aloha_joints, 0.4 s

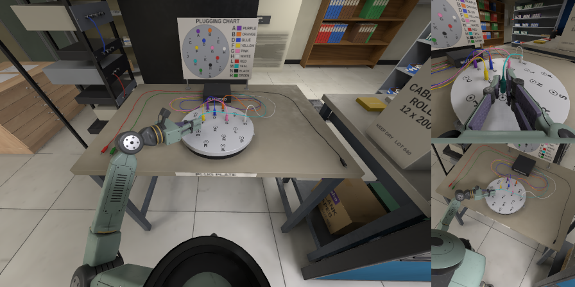R joints -81 51 66 119 78 58 32, 736 7 920, 56 -80 -21, -82 -58 3, 11. Torso joints 571. Base. Camera 237 -10 1302, 70 -9 -71, -12 -99 0
[-1.408, 0.893, 1.148, 2.079, 1.355, 1.012, 0.553, 0.09, 0.571, 0.000, 0.000, 0.000]

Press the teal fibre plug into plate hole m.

[-1.423, 0.875, 1.162, 2.077, 1.357, 1.019, 0.575, 0.00, 0.571, 0.000, 0.000, 0.000]
